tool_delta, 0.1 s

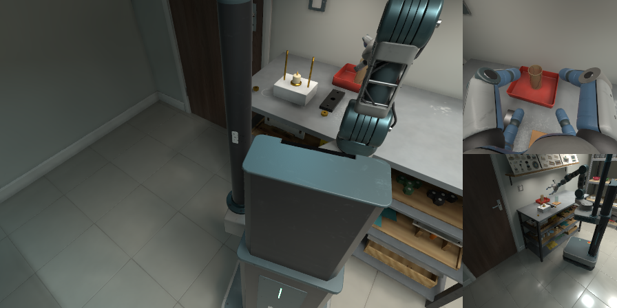R 538 507 972, 34 55 76, 49 59 -65, 103, tips 0 -61 157, 61 0 157, 0 61 158, -61 0 158. Base. Camera 1564, -4 73 69, 100 5 0

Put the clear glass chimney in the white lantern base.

R479534451506495495500t500500500i500500500m500500500r500500500
